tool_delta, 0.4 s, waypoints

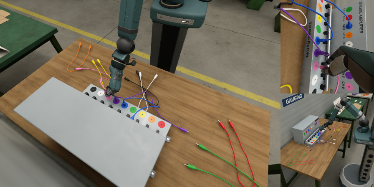R -163 539 361, -60 80 -5, 13 3 -99, 0, tips 13 36 125, 17 57 127, 6 45 63. Camera 1447, -1 83 55, 100 1 0

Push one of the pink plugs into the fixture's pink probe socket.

R508499503500502502500t503512497i501487496m500500500
